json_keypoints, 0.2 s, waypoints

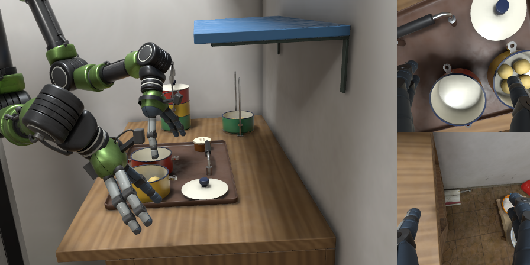R 390 -537 119, 53 -30 -79, -22 -95 21, 126, tips 0 -75 146, 12 74 147, -12 74 147. L 460 -151 107, 23 -6 -97, -54 -84 -8, 126, tips 0 75 145, 12 -74 147, -12 -74 146. Base. Camera 393 -1177 467, 14 94 -31, 98 -17 -5
{"right": {"points": [326.1, -501.4, 214.7, 406.0, -467.3, 104.2, 373.7, -606.6, 134.5], "thumb": [0.0, -74.9, 145.6], "index": [11.5, 73.7, 146.7], "middle": [-11.5, 73.7, 146.7]}, "left": {"points": [431.9, -144.2, 223.5, 420.0, -212.0, 101.0, 499.5, -90.0, 112.9], "thumb": [0.0, 75.2, 145.2], "index": [11.5, -74.3, 146.6], "middle": [-11.5, -74.2, 146.5]}, "base": [0.0, 0.0, 0.000]}

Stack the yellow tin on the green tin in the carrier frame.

{"right": {"points": [326.1, -502.4, 215.3, 405.1, -467.1, 104.6, 374.3, -606.7, 134.5], "index": [11.5, 73.6, 146.8], "middle": [-11.5, 73.6, 146.8]}, "left": {"points": [389.1, -220.2, 219.4, 346.4, -280.9, 100.1, 456.4, -184.7, 101.3], "thumb": [0.0, 74.7, 145.0], "index": [11.5, -74.2, 146.7], "middle": [-11.5, -73.8, 146.3]}, "base": [-0.2, -0.5, 0.000]}
